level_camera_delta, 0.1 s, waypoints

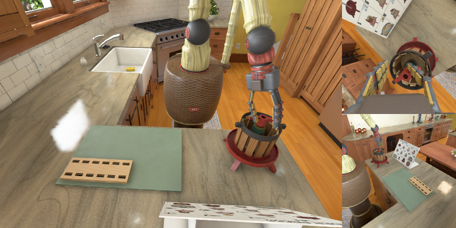R 354 409 495, 26 93 -28, -62 38 69, 69. Base. Camera 653, 1 62 79, 100 -1 0

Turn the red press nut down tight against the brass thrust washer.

R516500543500493501501 B500500500
